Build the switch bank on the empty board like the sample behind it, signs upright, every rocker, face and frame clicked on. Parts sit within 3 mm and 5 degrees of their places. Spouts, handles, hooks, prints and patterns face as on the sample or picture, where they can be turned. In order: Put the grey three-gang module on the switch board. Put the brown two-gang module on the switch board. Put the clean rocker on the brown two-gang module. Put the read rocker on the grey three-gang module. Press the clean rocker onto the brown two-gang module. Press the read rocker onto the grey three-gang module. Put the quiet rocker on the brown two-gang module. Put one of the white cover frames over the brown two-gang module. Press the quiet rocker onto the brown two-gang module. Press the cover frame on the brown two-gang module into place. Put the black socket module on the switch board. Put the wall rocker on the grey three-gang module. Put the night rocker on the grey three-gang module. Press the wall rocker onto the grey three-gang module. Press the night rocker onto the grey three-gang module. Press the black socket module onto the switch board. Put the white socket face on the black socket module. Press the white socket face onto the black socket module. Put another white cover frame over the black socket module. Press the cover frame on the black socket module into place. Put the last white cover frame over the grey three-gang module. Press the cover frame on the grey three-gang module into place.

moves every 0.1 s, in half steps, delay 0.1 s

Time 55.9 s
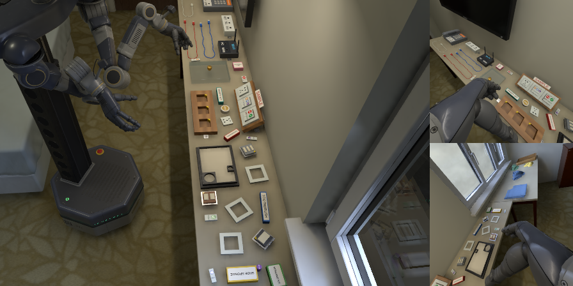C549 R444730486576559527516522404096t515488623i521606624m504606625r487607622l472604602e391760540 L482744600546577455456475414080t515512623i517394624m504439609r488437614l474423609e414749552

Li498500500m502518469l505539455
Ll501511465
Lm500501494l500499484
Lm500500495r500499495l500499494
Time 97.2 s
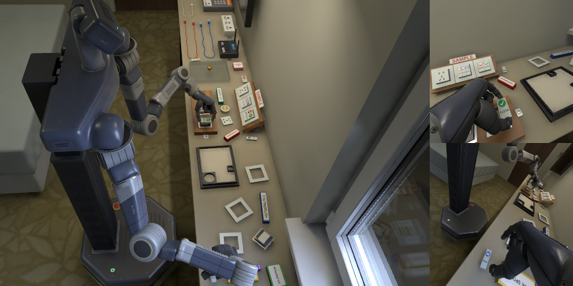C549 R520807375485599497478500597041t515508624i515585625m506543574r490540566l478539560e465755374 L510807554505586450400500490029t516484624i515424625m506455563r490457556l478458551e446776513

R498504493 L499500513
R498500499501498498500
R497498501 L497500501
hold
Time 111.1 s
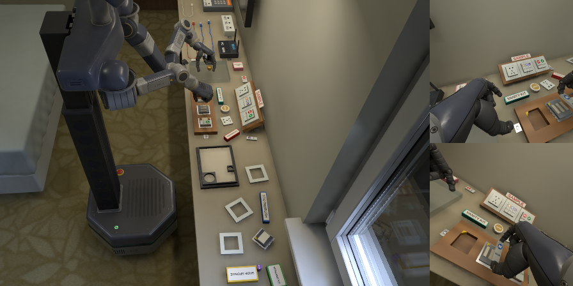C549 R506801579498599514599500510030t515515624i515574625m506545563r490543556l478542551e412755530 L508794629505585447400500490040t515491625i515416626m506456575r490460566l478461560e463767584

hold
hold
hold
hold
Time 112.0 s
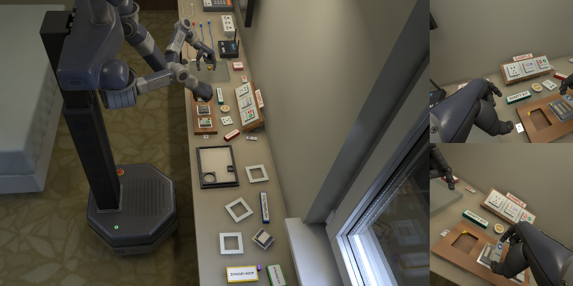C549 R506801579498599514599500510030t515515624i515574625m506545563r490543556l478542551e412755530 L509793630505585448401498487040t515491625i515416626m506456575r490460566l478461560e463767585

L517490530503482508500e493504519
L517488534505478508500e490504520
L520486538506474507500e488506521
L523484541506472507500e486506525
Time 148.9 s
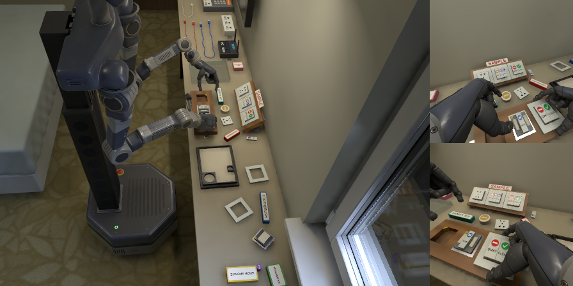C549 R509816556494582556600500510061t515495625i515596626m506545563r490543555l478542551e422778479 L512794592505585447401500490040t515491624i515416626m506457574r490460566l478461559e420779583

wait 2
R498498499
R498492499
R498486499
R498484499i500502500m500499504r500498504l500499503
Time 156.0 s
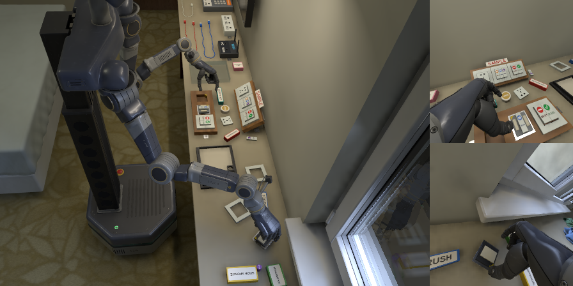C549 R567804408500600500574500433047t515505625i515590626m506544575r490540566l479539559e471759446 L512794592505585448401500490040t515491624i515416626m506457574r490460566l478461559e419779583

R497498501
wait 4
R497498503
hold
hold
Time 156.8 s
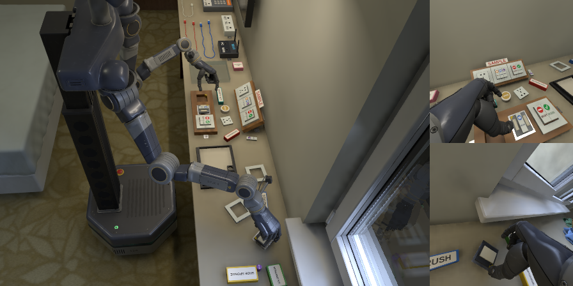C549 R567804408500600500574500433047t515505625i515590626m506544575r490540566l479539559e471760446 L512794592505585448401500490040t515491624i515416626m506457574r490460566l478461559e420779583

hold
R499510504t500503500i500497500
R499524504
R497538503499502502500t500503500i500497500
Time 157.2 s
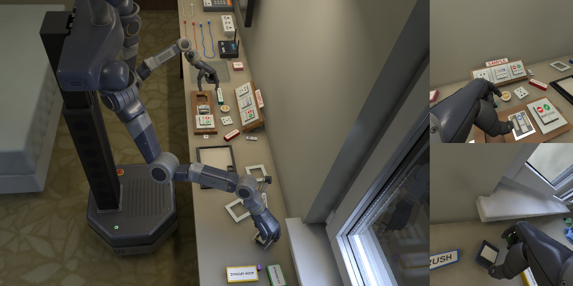C549 R567807408500600500574500433044t515507625i515588626m506544575r490540566l479539559e471760447 L511794592505585448401500490040t515491624i515416626m506457574r490460566l478461559e420779583

R496548505t499500500i500500499
R496544505t500506500i500494500m500500498r500500499l500500499
R497534503t500501500i500499500m500500499r499500500l501500500
R497520501t500508499i500492500m500500499r500500499l500500499
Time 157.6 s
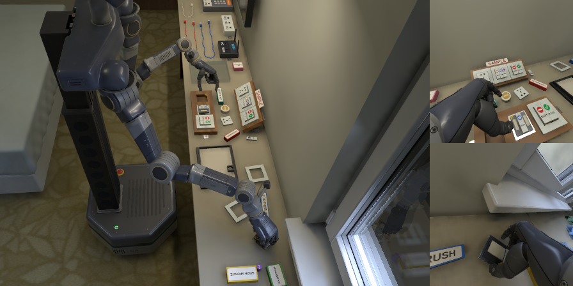C549 R566816409499600500574500432038t515510625i515584626m506544573r490540566l479539559e471760448 L512794592505585448401500490040t515491624i515416626m506457574r490460566l478461559e420779583

R497512501t500498500i500501500m500500501r500500501l500500501
hold
Ri500503500
Rt500502500i500497500
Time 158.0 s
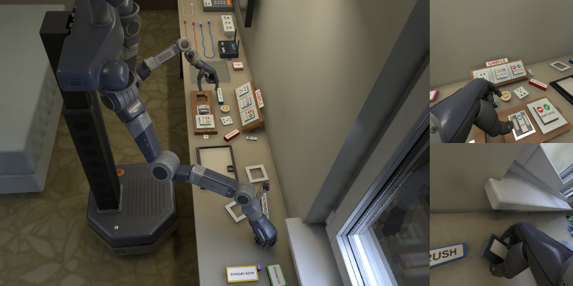C549 R566818409500600500574500432041t515509625i515585625m506544574r490540566l478539560e471761448 L511794592505585448401500490040t515491624i515416626m506457574r490460566l478461559e419779583

Rt500508500i500491500m500500498r500500498l501500498
Rm500500497r500500497
Rm500500497l501500497
Rm500500497r500500497
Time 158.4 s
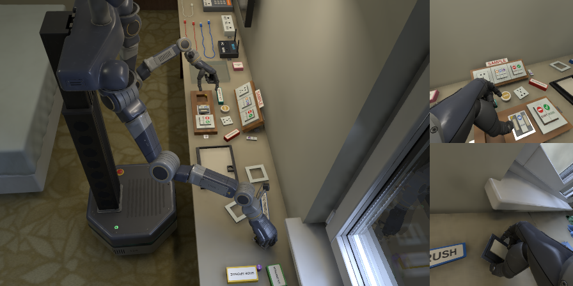C549 R566818409500600500574500432037t515511625i515583626m506544571r490540564l479539558e471761448 L511794592505585448401500490040t515491624i515416626m506457574r490460566l478461559e420779583

Rr500501498l500501498
Rr500501498
hold
R497494501
R497488501
R496480505502496501500t500507499i501492499m500500499
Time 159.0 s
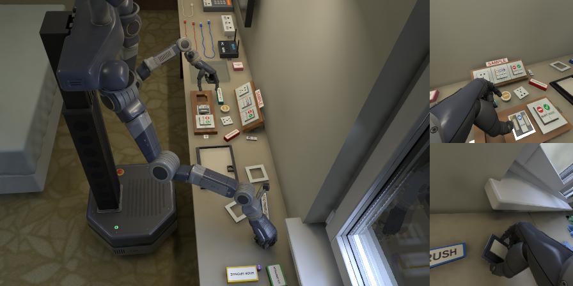C549 R566817409500600500574500432033t515514625i515579626m506544570r490541562l479540556e471761448 L511794592505585448401500490040t515491624i515416626m506457574r490460566l478461559e420779583

R496468511500492500500t500509499i501491499r500500499l500500499
R490460520501484498500t500511499i501490499m500500498
R485460529501476498500t501512498i501489498m500500498r500501498l500500498
R482464536500470500500t501514498i501487498m500500498
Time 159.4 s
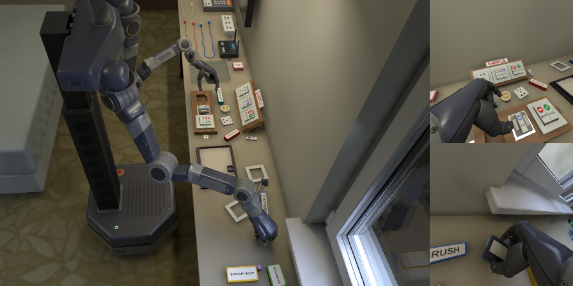C549 R565811412500600500580500439031t515515625i515578625m506544568r490541561l478540555e467763448 L512794592505585448401500490040t515491624i515416626m506457574r490460566l478461559e420779583

R482468542502466501500t501515498i501486498m500500498r500501498l500501498
R481470544503464499500t501516498i501485498m500501498r500501498e474510495
R480472546503462499500t502517497i502484497m500501498
R479476545502462501500t501518497i502482497m500501498r499501498l500500499
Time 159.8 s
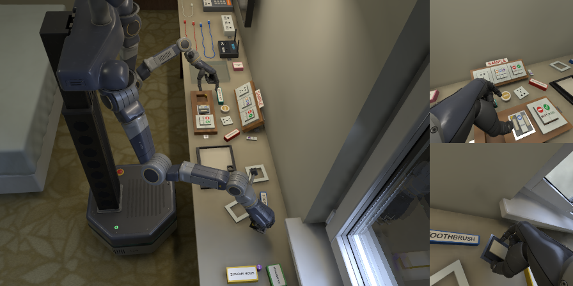C549 R561804421500600501593500462031t515515624i515578625m506544565r490542558l478541553e461766448 L512794592505585448401500490040t515491624i515416626m506457574r490460566l478461559e420779583

R479480545502462501500
R481486544503464499500
R479494543503464499500
R479498545502462501500t501518497m500500499r500500499l501501499
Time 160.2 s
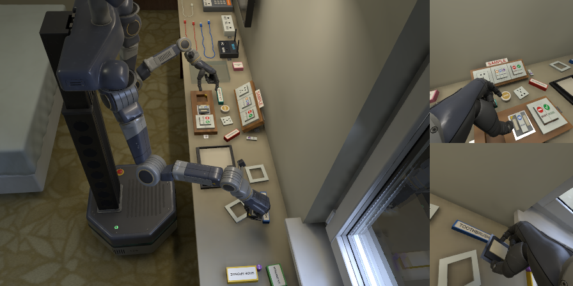C549 R557801431500600502599500490031t515516624i515578625m506545564r489543557l478541552e458768449 L511794592505585448401500490040t515491624i515416626m506457574r490460566l478461559e420779583

R479496543500462500500
R479498545503462499500
R480498546503464499500
R481498544502464501500
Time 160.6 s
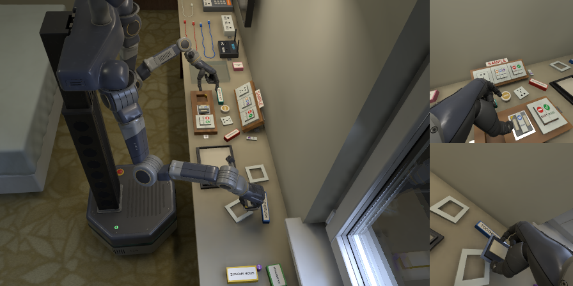C549 R553801441499600503598500519031t515516624i515578625m506545563r490543556l478542551e455769449 L512794592505585448401500490040t515491624i515416626m506457574r490460566l478461559e420779583

R479498543502462501500
R479498543502462501500
R479498545502464501500
R480498546502464501500e503496493
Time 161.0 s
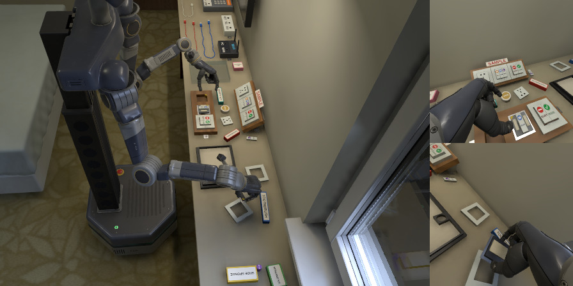C549 R549801450498600503589500546031t515516624i515578625m506545563r490543556l478542551e455769449 L512794592505585448401500490040t515491624i515416626m506457574r490460566l478461559e420779583

R479498545502462501500
R479498543500462500500
R480498546500464500500
R480498546502464501500
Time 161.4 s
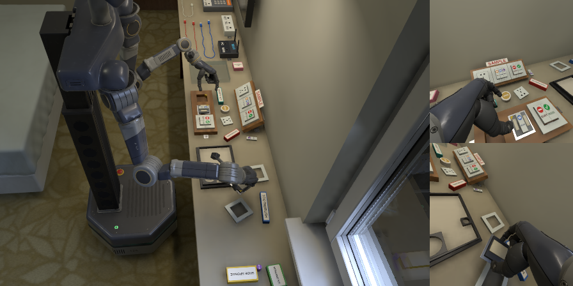C549 R545801460497600503572500569031t515516624i515578625m506545563r490543556l478542551e456768449 L511794592505585448401500490040t515491624i515416626m506457574r490460566l478461559e420779583

R479498545502462501500
R479498543502462501500
R479498545501464503500
R479498545501464503500
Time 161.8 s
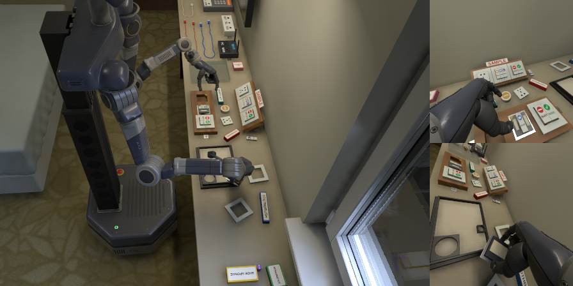C549 R541801470495600503550500587031t515516624i515578625m506545563r490543556l478542551e459767449 L512794592505585448401500490040t515491624i515416626m506457574r490460566l478461559e420779583

R481498544502464501500
R480498546502462501500
R479498545500462500500
R479498543500464500500
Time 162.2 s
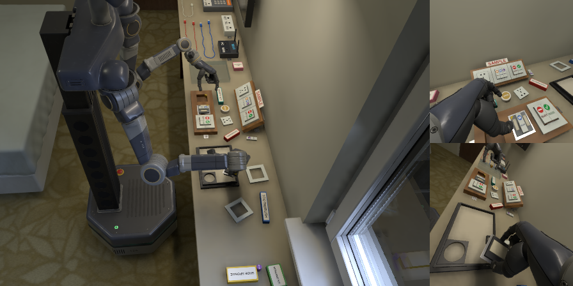C549 R537801480493600502523500597031t515516624i515578625m506545563r490543556l478542551e463765449 L512794592505585448401500490040t515491624i515416626m506457574r490460566l478461559e420779583

R479498545499464502500e524486498
R479498545501462503500
R479498543502462501500
R480498546500464500500
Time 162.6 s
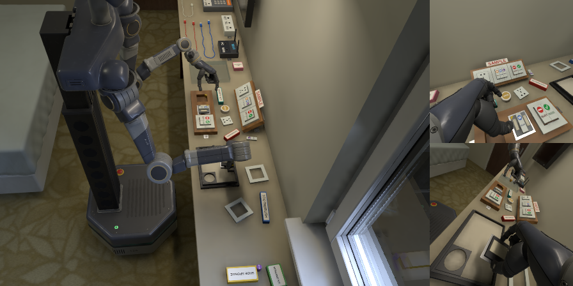C549 R532800490492600500495500600031t515516624i515578625m506545563r490543556l478542551e469763450 L511794592505585448401500490040t515491624i515416626m506457574r490460566l478461559e420779583

R479496545499464502500
R479494545501464503500
R479496545502464501500
R479496545500462500500
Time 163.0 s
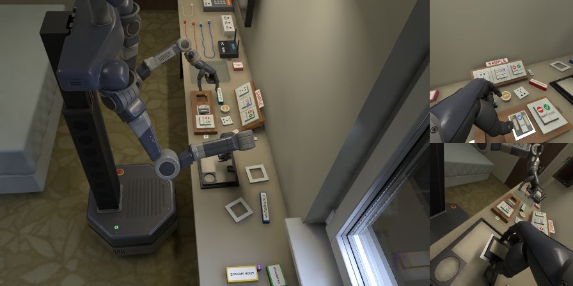C549 R528800500492600498467499595031t515516624i515578625m506545563r490543556l478542551e475761453 L511794592505585448401500490040t515491624i515416626m506457574r490460566l478461559e419779583

R479494545500462500500
R479494543500464500500
R479494543499464502500
R479492545499464502500
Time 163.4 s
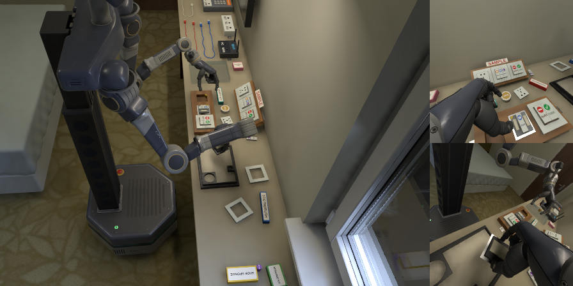C549 R524799510493600495442500581031t515516624i515578625m506545563r490543556l478542551e481758458 L512794592505585448401500490040t515491624i515416626m506457574r490460566l478461559e419779583

R480492546500464500500
R479494545500462500500
R479494543500462500500
R477492543500464500500
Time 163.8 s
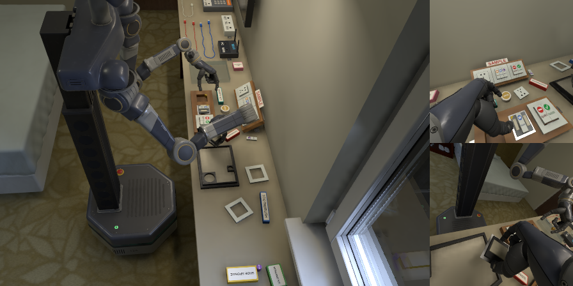C549 R520798520494600493421500561031t515516624i515578625m506545563r490543556l478542551e488754466 L512794592505585448401500490040t515491624i515416626m506457574r490460566l478461559e419779583

R479492543500464500500e535470532
R479494545500462500500e539462534
R479494543500462500500e531468544
R477494543500464500500e524474550
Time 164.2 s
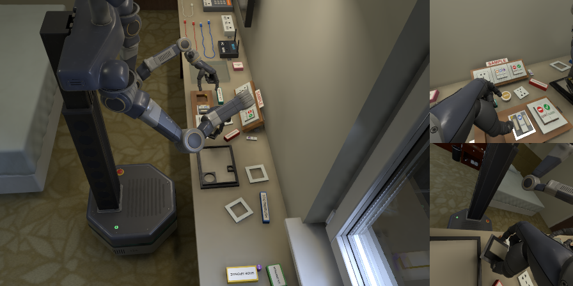C549 R516796530496599491407500536031t515516624i515578625m506545563r490543556l478542551e494748474 L511794592505585448401500490040t515491624i515416626m506457574r490460566l478461559e419779583

R477492543500464500500e526468550
R477492543500464500500e523466552
R480494542498464499500
R482494536498470499500
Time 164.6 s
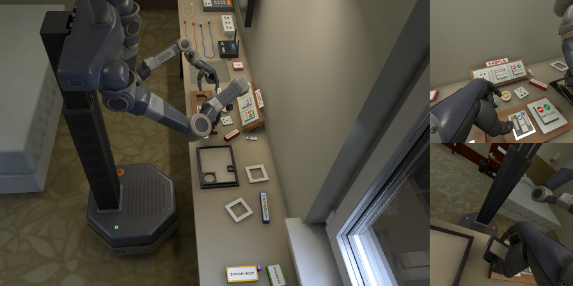C549 R512795539499599489400500509031t515516624i515578625m506545563r490543556l478542551e499741485 L511794592505585448401500490040t515491624i515416626m506457574r490460566l478461559e419779583

R484494530500476500500
R488496519500482500500
R492498510500488500500
R496498505
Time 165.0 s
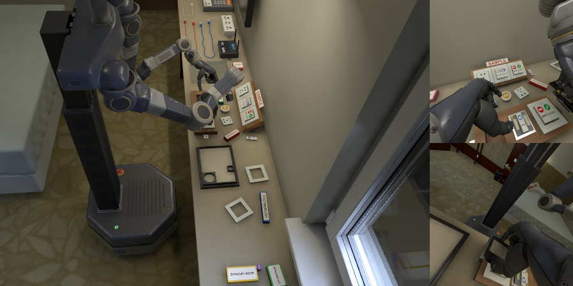C549 R509794546501599488400500492031t515516624i515578625m506545563r490543556l478542551e499739492 L511794592505585447401500490040t515491624i515416626m506457574r490460566l478461559e419779583

hold
hold
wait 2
R497500497
R498500495
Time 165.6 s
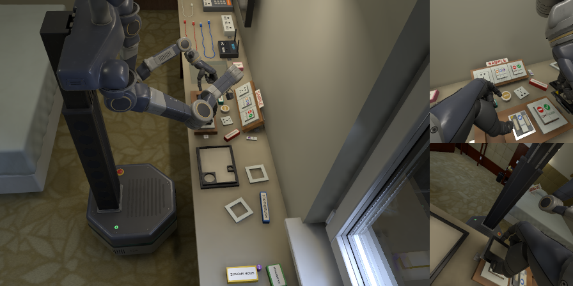C549 R509794546501599488400500491031t515516624i515578625m506545563r490543556l478542551e499739493 L511794592505585447401500490040t515491624i515416626m506457574r490460566l478461559e419779583

hold
hold
hold
B500503500
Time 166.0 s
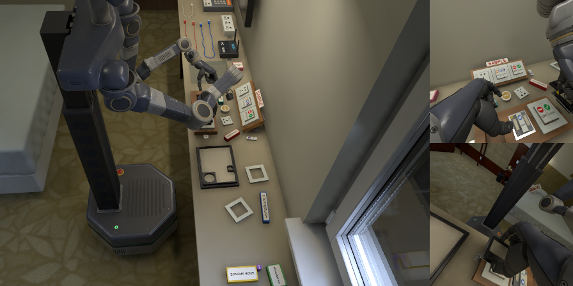C549 R509795546501599488400500491031t515516624i515578625m506545563r490543556l478542551e499739492 L511794592505585447401500490040t515491624i515416626m506457574r490460566l478461559e419779583

B500512500
B501524500
B501536499
B501545499
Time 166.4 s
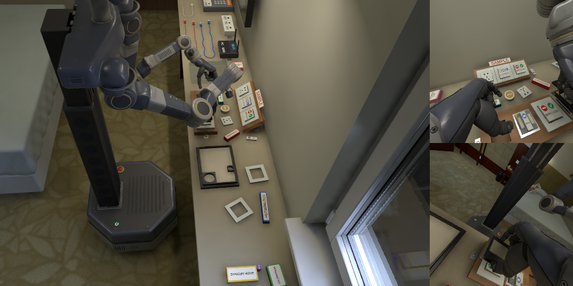C549 R508795554501599489400500491031t515516624i515578625m506545563r490543556l478542551e498739502 L511794600505585448401500490040t515491624i515416626m506457574r490460566l478461559e419779592

B501553499
B502557499
B502558499
B502556499
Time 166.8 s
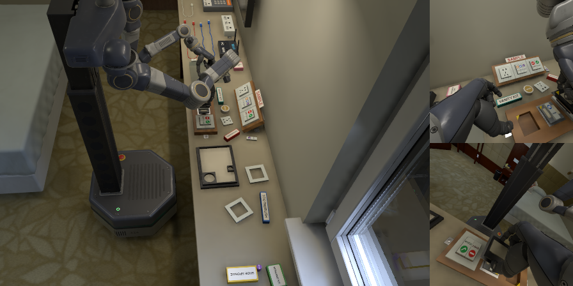C549 R506794579501599488400500491031t515516624i515578625m506545563r490543556l478542551e496739526 L509794626505585447401500490040t515491624i515416626m506457574r490460566l478461559e417779617

B501551499
Rt499518497 B501544499
B501535499
B501524500
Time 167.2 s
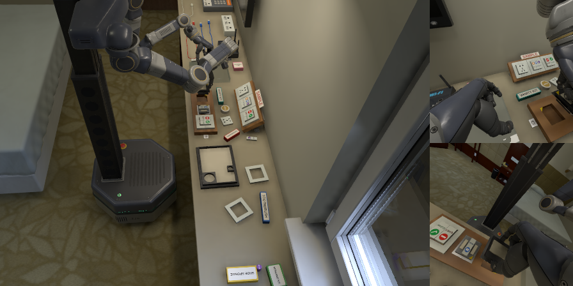C549 R505794599501599488400500492031t514516624i515578625m506545563r490543556l478542551e495739545 L508794646505585447400500490040t515491624i515416626m506457574r490460566l478461559e416779637

B500511500
Rt502518497i502481497
hold
hold
